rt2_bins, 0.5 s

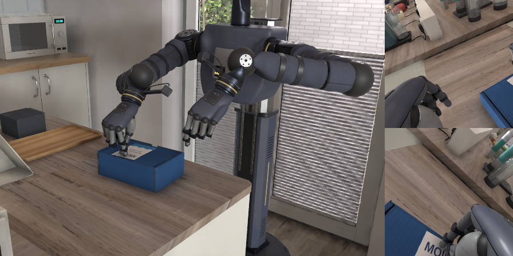R 649 33 957, 1 0 -100, 99 15 1, 0, tips 9 47 121, 20 45 124, 6 44 70, -10 41 62, -22 40 56. L 585 233 1031, -3 -29 -96, -100 -6 5, 24, tips 15 -20 124, 15 -74 125, 7 -44 74, -10 -40 66, -21 -39 60. Base. Camera 1328 833 1379, -73 -60 -32, -64 77 2

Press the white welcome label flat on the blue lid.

0 113 125 133 128 128 128 255 127 127 128 128 129 128 128 128 129 128 128 129 128 128 129 118 141 133 145 106 61 174 129 130 128 128 126 128 128 128 128 128 128 128 128 128 128 128 128 128
